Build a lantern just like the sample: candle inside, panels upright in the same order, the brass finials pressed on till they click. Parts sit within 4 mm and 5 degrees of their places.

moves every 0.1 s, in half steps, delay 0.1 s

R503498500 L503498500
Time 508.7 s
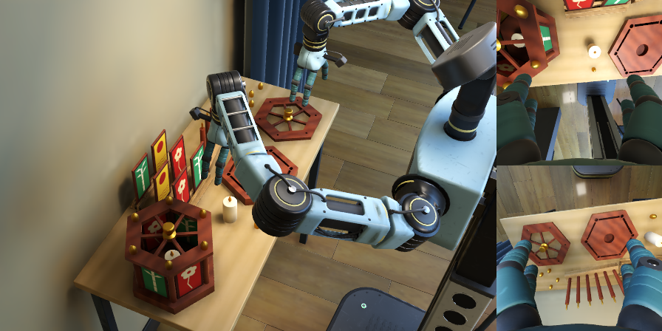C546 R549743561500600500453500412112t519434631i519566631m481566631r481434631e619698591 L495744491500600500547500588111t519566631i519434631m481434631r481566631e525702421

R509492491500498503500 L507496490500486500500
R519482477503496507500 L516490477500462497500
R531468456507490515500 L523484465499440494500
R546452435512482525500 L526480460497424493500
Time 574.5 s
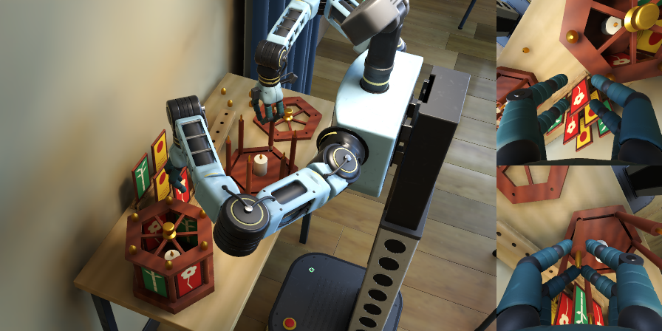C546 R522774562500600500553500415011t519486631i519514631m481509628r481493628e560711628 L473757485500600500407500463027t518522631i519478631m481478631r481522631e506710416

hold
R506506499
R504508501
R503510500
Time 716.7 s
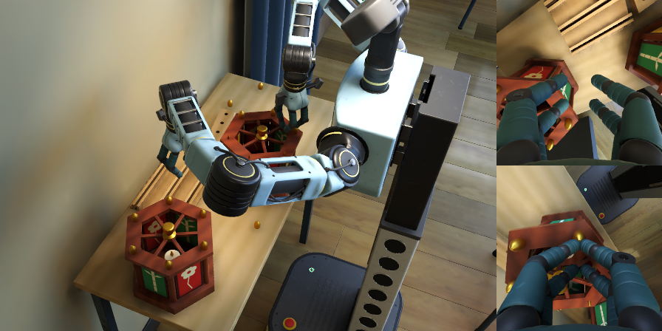C546 R538763545500600500553500415000t519494632i519507632m481508631r481492631e555695618 L468757497500600500578500563028t518522631i519478631m481478631r481522631e501696429

R503502502i500493497m500495498r500505498
R503504502m500496498
R503508502t500505498i500493497m500495498r500505498
R503510500
R503512500
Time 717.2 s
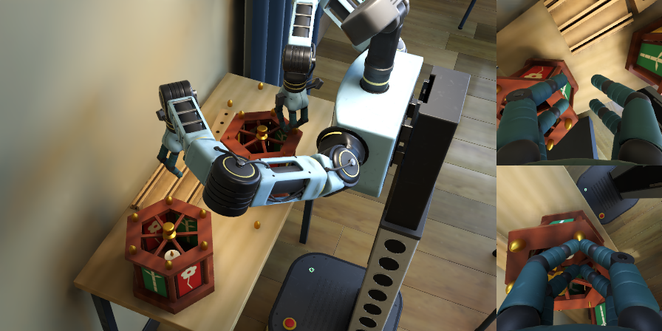C546 R538764545500600500553500415000t519494632i519506632m481507631r481494631e555695618 L468757497500600500578500563028t518522631i519478631m481478631r481522631e501696429

R503516500t500504498i500494497
R503520500t500506497i500491495m500492496r500508496
R502526501i500491496
R502530501t500507497
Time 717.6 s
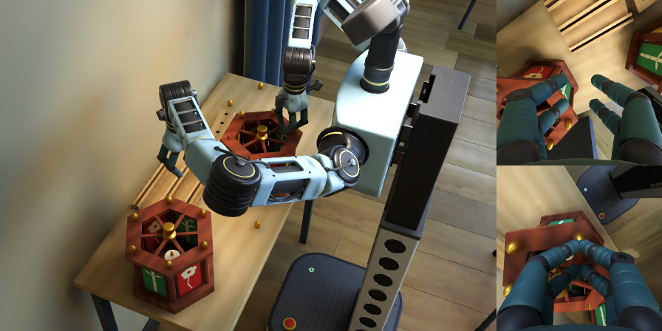C546 R538765545500600500553500415000t519496631i519505631m481506631r481494631e555696618 L468757497500600500578500563028t518522631i519478631m481478631r481522631e501696429

hold
Rt500507498
hold
R502526504
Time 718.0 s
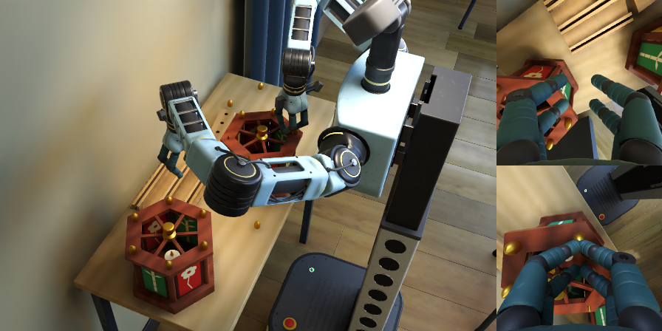C546 R538765544501600501553500415000t519496630i519505630m481506631r481494631e554696617 L468757497500600500578500563028t518522631i519478631m481478631r481522631e501696429

hold
hold
R502488504499500502500t500506498m500493497
R500456510500498500500t500500499i500497499m500498498r500502498
R496440537500488500500t500490501i500508501m500508500r500492500
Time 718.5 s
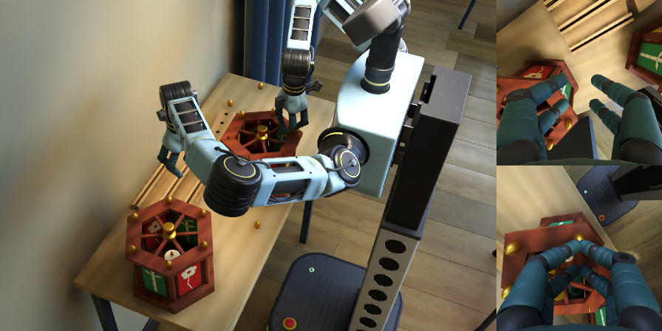C546 R538765545502600501553500415000t519496631i519506631m481506631r481494631e554696617 L468757497500600500578500563028t518522631i519478631m481478631r481522631e501696429

R493440566499476502500t500483500i500516500m500515500r500485500
R490468601499458502500t500485501m500515501r500485501e582522578
R486500627499442502500t500490500i500511500
R484526645500426500500
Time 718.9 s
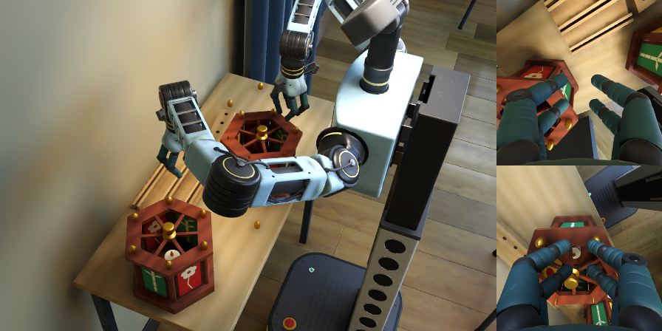C546 R536758554501600501564500423022t519481631i519518631m481519631r481481631e561696624 L468757497500600500578500563028t518522631i519478631m481478631r481522631e501696429

R482542651500416500500m500502500
R481550648502410501500
R484556645502406501500
R484558641502404501500
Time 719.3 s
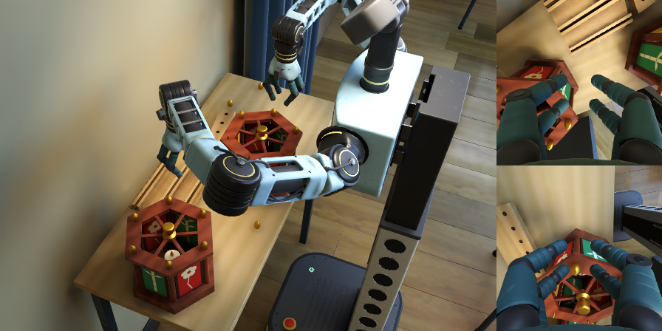C546 R533763576500600499590499456027t519478631i519522631m481522631r481478631e578706636 L468757498500600500578500563028t518522631i519478631m481478631r481522631e501696429

R485562639502404501500
R485564636502404501500
R485566636503404502500
R484566638503404502500
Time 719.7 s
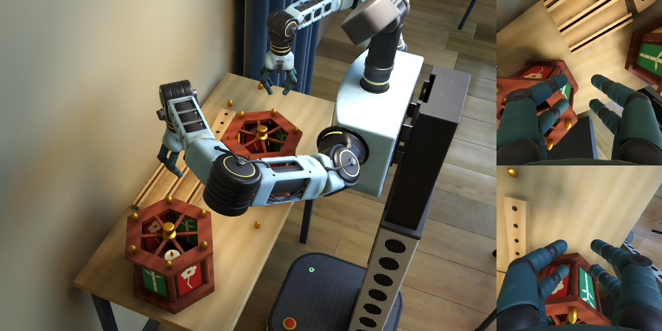C546 R530772597500600499600500505027t519478631i519522631m481522631r481478631e592715641 L468757498500600500578500563028t518522631i519478631m481478631r481522631e501696429

R484568641502404501500e540522502
R484572641503406500500e530516502
R484576641503410500500
R484578638502416501500
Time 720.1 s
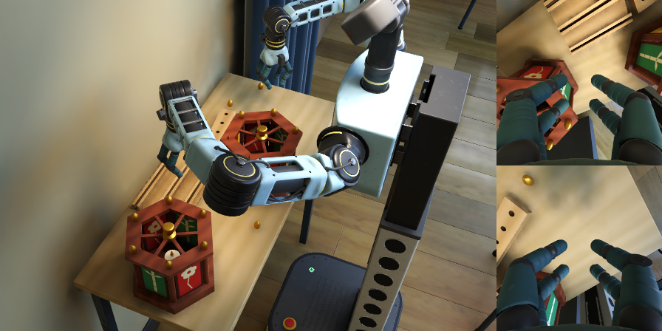C546 R527783618500600499586500552027t519478631i519522631m481522631r481478631e599719641 L468757498500600500578500563028t518522631i519478631m481478631r481522631e501696429

R483582635502424501500
R484586631502436501500
R486592620503446502500
R490586594503462502500
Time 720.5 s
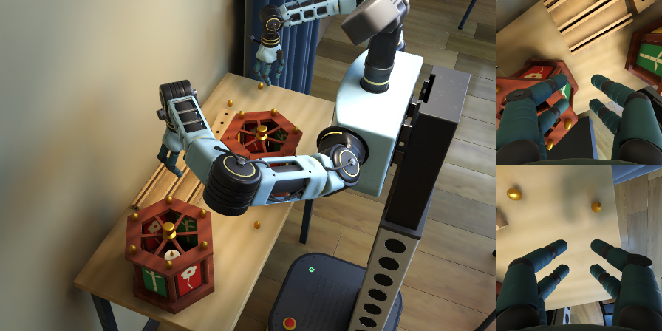C546 R524795638501600498560501580027t519478631i519522631m481522631r481478631e599722641 L468757498500600500578500563028t518522631i519478631m481478631r481522631e501696429

R495576563503474502500
R499552533
hold
hold
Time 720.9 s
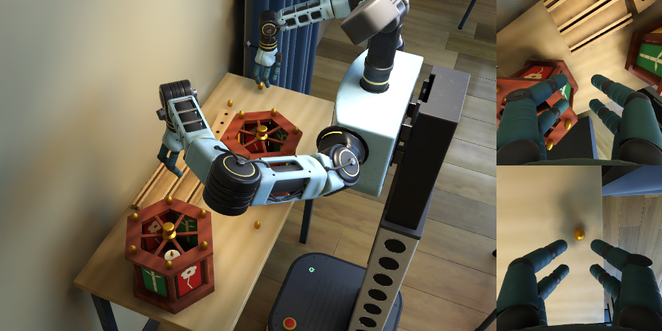C546 R523806648500600499548500588027t519478631i519522631m481522631r481478631e595725641 L468757498500600500578500563028t518522631i519478631m481478631r481522631e501696429

hold
R500500500
hold
hold
R500514497
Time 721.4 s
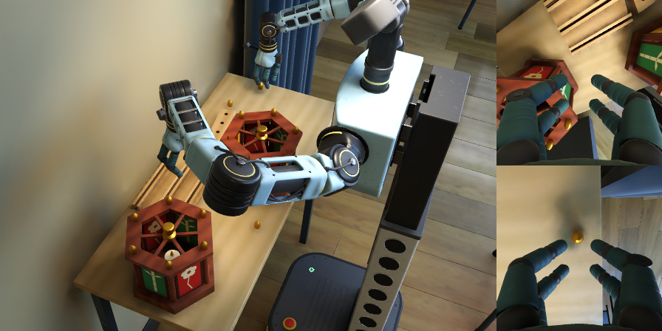C546 R523807649500600500547500588027t519478631i519522631m481522631r481478631e595725641 L468757498500600500578500563028t518522631i519478631m481478631r481522631e501696429

R501528496
R501538496
R502538497t500505500i500495500m500495500r500505500
R502530497
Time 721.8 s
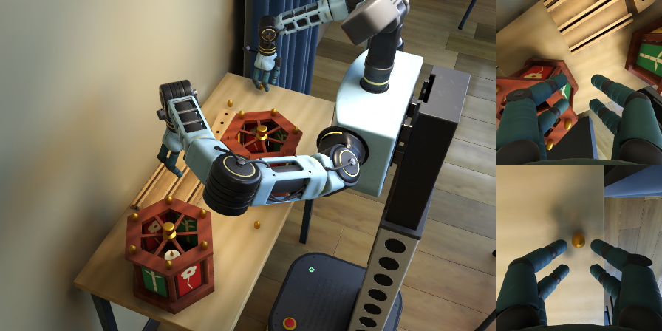C546 R523811648500600500548500588027t519478631i519522631m481522631r481478631e594726641 L468757498500600500578500563028t518522631i519478631m481478631r481522631e501696429

R501518498t500505500m500495500r500505500
Rt500505500i500495500m500495500r500505500
Rt500505500i500495500m500495500r500505500
R501500498t500503499i500496499m500496499r500505499
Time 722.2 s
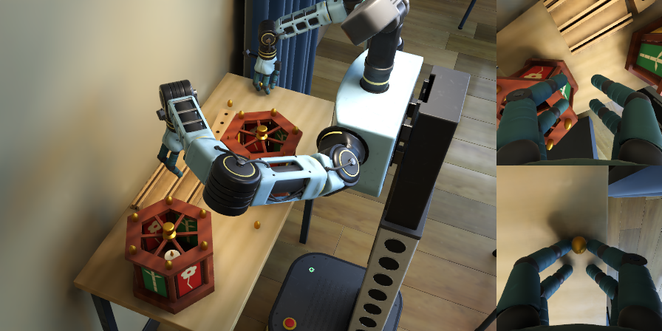C546 R523814648500600500547500588015t519484631i519516631m481516631r481484631e593727641 L468757498500600500578500563028t518522631i519478631m481478631r481522631e501696429

Rt500506497i500491496m500491496r500509496
Rt500509496i500485494m500487494r500514494
Rt500509496i500485493m500487494r500513494
Rt500510497i500484494
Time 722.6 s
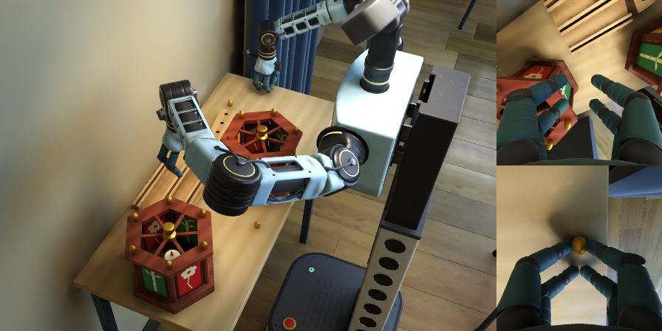C546 R523814648500600500547500588012t519486630i519514630m481507628r481494628e593727641 L468757498500600500578500563028t518522631i519478631m481478631r481522631e501696429

Rm500493497
hold
R502496497
hold
hold
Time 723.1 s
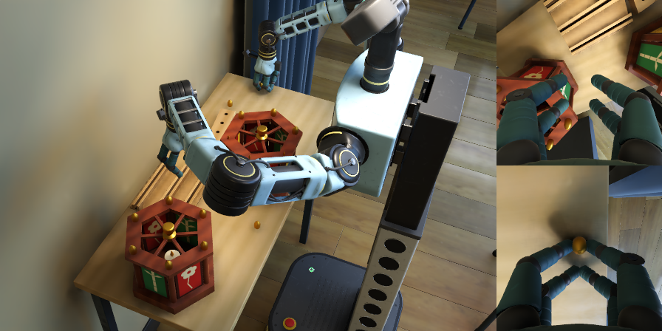C546 R523814648500600500547500588011t519487631i519514631m481506627r481494628e593727641 L468757498500600500578500563028t518522631i519478631m481478631r481522631e501696429

R501498498
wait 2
R500478493
R500454486e503482502
R493424461
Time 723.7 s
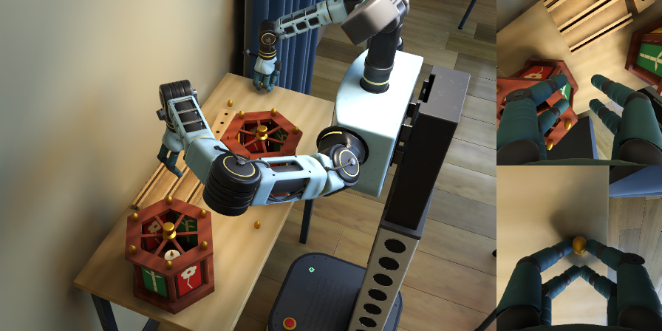C546 R523813648500600500548500588011t519487631i519514631m481506627r481494628e593727641 L468757498500600500578500563028t518522631i519478631m481478631r481522631e501696429

R488408433
R482402404
R479402387
R475406375
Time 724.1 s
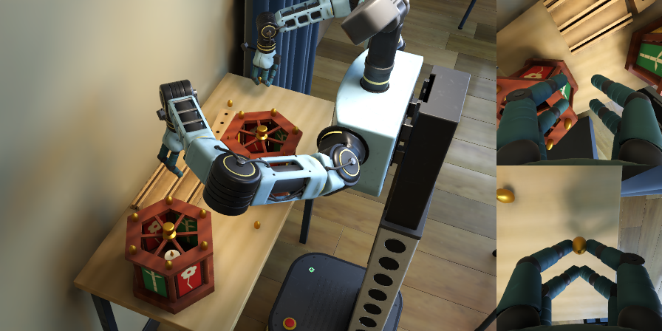C546 R521800638500600500548500588011t519487631i519514631m481506627r481494628e595723641 L468757498500600500578500563028t518522631i519478631m481478631r481522631e501696429

R474412370
R474416367
R474420364e438470488
R474422364e425466481
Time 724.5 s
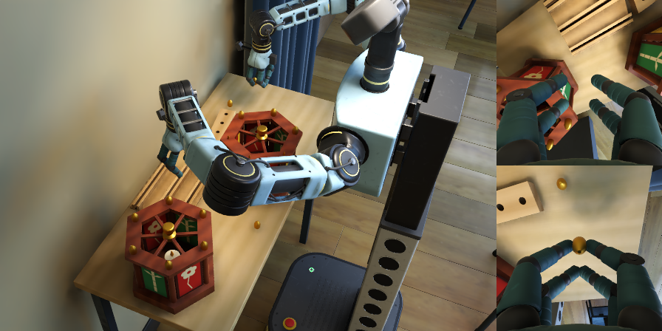C546 R517787619500600500548500588011t519487631i519514631m481506627r481494628e590720641 L468757498500600500578500563028t518522631i519478631m481478631r481522631e501696429

R473424361e423458478
R473426361
R474428360
R474428360
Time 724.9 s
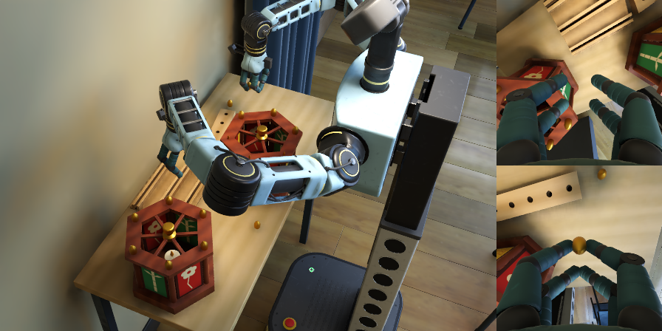C546 R512775598500600501547499588011t519487631i519514631m481506627r481494628e579714638 L468757498500600500578500563028t518522631i519478631m481478631r481522631e501696429

R474430360
R473434358
R474436357
R473442354
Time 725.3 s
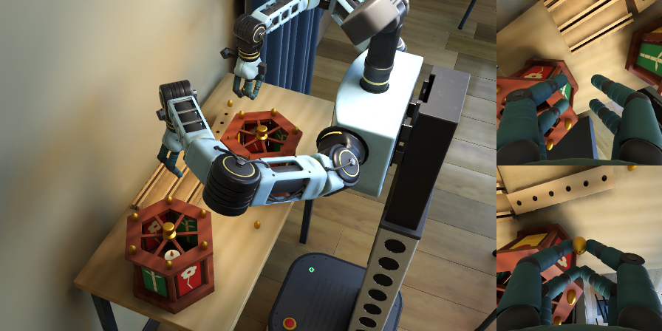C546 R507765577500600501547499588011t519487631i519514631m481506627r481494628e565708631 L468757498500600500578500563028t518522631i519478631m481478631r481522631e501696429

R473446354e412460406
R473458351
R472470353
R475500365
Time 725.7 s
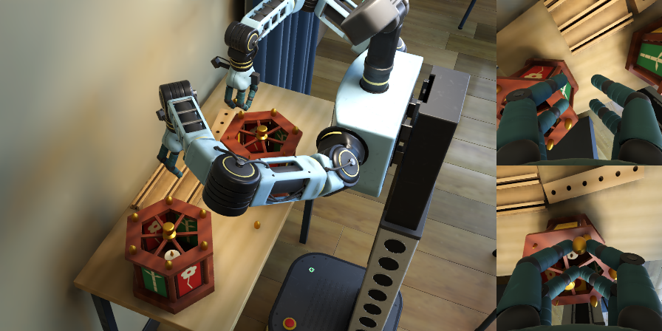C546 R503757555501600501547499588011t519487631i519514631m481506627r481494628e551702617 L468757497500600500578500563028t518522631i519478631m481478631r481522631e501696429

R479528387
R487552425
R494560459
R499548484
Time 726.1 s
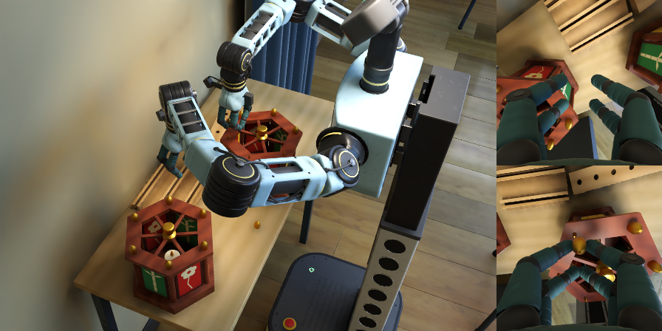C546 R499761538501600501547499588011t519487631i519514631m481506627r481494628e541702603 L468757497500600500578500563028t518522631i519478631m481478631r481522631e501696429

hold
hold
hold
hold
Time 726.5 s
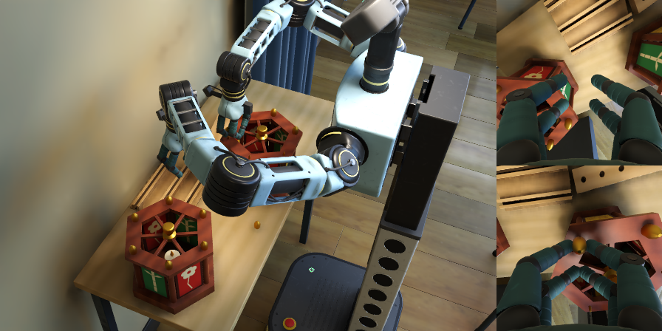C546 R499766537500600500547500588011t519487631i519514631m481506627r481494628e539705602 L468757497500600500578500563028t518522631i519478631m481478631r481522631e501696429

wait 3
R503500502
R504500505
hold
hold
